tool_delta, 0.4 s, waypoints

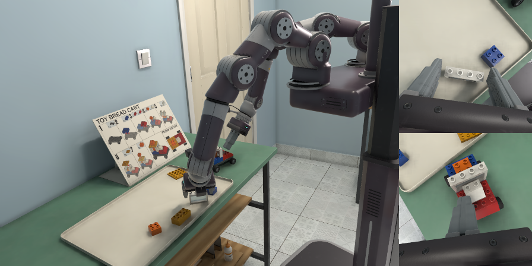R 73 528 1225, -56 77 -29, -44 1 90, 0. L -54 562 935, -10 77 63, 99 0 16, 77. Base. Camera 611, -3 35 94, 100 9 0

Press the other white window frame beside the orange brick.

R495500508500501498500 L491501512501500501460 B500500500
